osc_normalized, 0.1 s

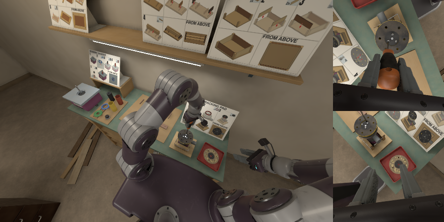R 324 -245 380, 33 47 -82, 82 -58 -1, 44. L 421 49 331, 1 0 -100, -75 66 -1, 33. Base. Camera 10 30 975, 55 25 -80, 42 -91 0

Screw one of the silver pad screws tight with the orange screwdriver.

[0.000, 0.000, 0.000, 0.000, 0.000, 0.000, 0.07, -0.004, -0.003, -0.003, 0.008, 0.007, 0.321, 0.99, 0.000, 0.000, 0.000]
